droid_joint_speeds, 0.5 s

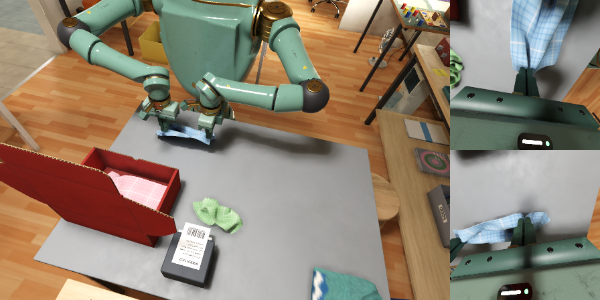R joints 94 17 -103 107 109 -94 113, 400 -26 107, 1 -1 -100, 13 -99 1, 2. L joints 86 40 -97 127 104 -101 36, 364 136 107, 1 0 -100, -99 -12 -1, 2. Torso joints 307. Base. Camera 920 361 784, -59 -17 -79, -35 93 6

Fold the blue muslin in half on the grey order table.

[0.02, -0.02, -0.06, -0.04, 0.02, 0.08, -0.06, 1.00, 0.02, -0.01, -0.05, -0.04, 0.00, 0.06, -0.05, 1.00, 0.037, 0.000, 0.000, 0.000]
